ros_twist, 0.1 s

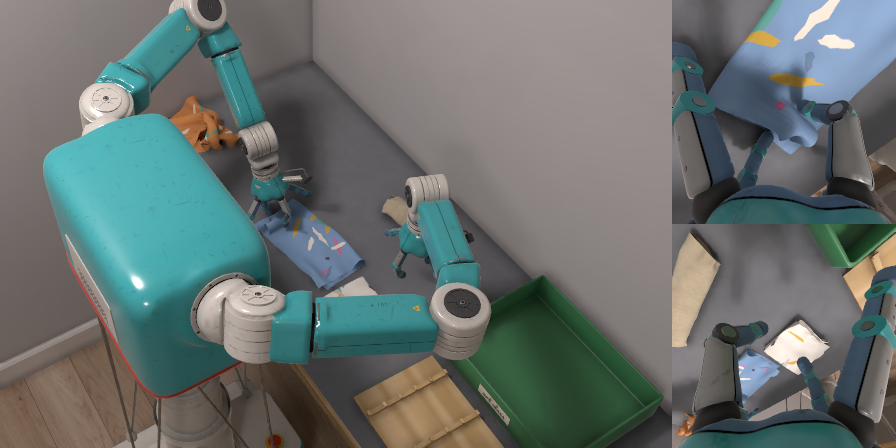R 458 -175 149, -1 1 -100, -100 -1 1, 50, tips 0 -32 123, 96 0 109, 0 32 123, -95 0 110. L 347 185 18, 4 -25 -97, 14 -96 25, 41, tips 0 28 123, 96 0 109, 0 -27 122, -96 0 108. Base. Camera -270 -937 1484, 37 53 -76, 83 -55 2

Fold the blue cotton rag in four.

right_twist: {linear: {x: 0.000, y: 0.000, z: 0.000}, angular: {x: 0.00, y: 0.00, z: 0.00}}
right_gripper: {position: 0.050}
right_thumb: {thumb_x: 0.000, thumb_y: 0.000, thumb_z: 0.000}
right_index: {index_x: 0.000, index_y: 0.000, index_z: 0.000}
right_middle: {middle_x: 0.000, middle_y: 0.000, middle_z: 0.000}
right_ring: {ring_x: 0.000, ring_y: 0.000, ring_z: 0.000}
left_twist: {linear: {x: 0.004, y: -0.018, z: -0.003}, angular: {x: 0.00, y: 0.00, z: 0.00}}
left_gripper: {position: 0.043}
left_thumb: {thumb_x: 0.000, thumb_y: 0.000, thumb_z: 0.000}
left_index: {index_x: 0.000, index_y: 0.000, index_z: 0.000}
left_middle: {middle_x: 0.000, middle_y: 0.000, middle_z: 0.000}
left_ring: {ring_x: 0.000, ring_y: 0.000, ring_z: 0.000}
cmd_vel: {linear: {x: 0.000, y: 0.000}, angular: {z: 0.00}}
